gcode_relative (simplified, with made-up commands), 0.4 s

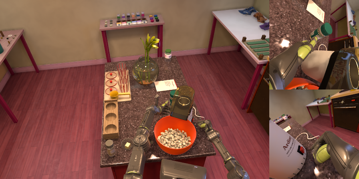R 765 -108 964, 46 71 -54, 83 -55 -1, 0, tips 21 44 80, 18 47 124, 6 44 75, -10 40 66, -23 39 60. L 787 96 1049, 25 -91 -32, -73 -39 56, 0, tips 65 -96 79, 23 -80 105, 5 -84 112, -13 -78 105, -32 -69 92. Base. Camera -341 28 2267, 71 23 -66, 24 -97 -7

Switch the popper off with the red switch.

T1 G91 G1 X2.8 Y15.9 Z-0.3 A-0.1 B0.1 C-0.5 S0.0
T2 G91 G1 X-0.4 Y-0.6 Z-0.8 A0.0 B0.1 C-0.8 S0.0
